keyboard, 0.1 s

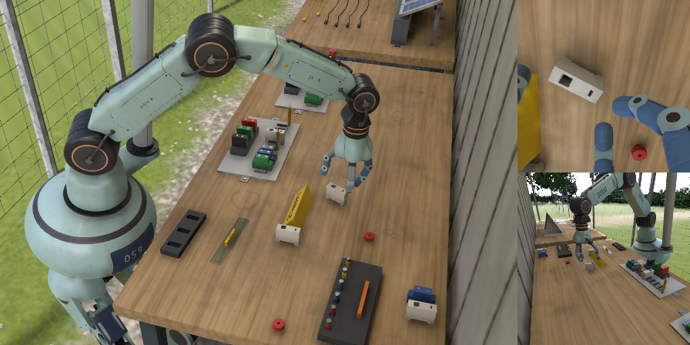R 227 859 1095, 1 100 0, 77 -1 -64, 59, tips 0 -77 146, 15 9 147, -15 9 147. Base. Camera 935, 0 60 80, 100 0 0

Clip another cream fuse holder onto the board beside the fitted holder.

> f5 thumb 0 -1 0
